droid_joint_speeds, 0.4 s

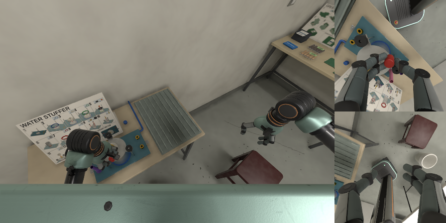R joints -12 63 127 62 -96 152, 352 -376 1092, 0 0 -100, -50 -87 0, 56, tips 0 -37 145, 12 36 146, -12 36 146. L joints -24 12 137 12 -112 -11, 272 260 1012, 0 0 -100, -94 34 0, 12, tips 0 15 145, 12 -14 147, -12 -13 146. Torso joints 906. Base. Head 0 57. Camera 122 -1 1654, 54 0 -84, 0 -100 0

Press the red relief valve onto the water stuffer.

[-0.02, 0.02, 0.03, 0.00, 0.01, 0.03, 0.55, 0.000, 0.000, 0.000, 0.000, 0.000, 0.000, 0.000, 0.000, 0.000, -0.03, 0.05, 0.01, 0.05, 0.03, 0.04, 1.00, 0.000, 0.000, 0.000, 0.000, 0.000, 0.000, 0.000, 0.000, 0.000, 0.000, 0.165, -0.168, 0.002, 0.00, 0.00]
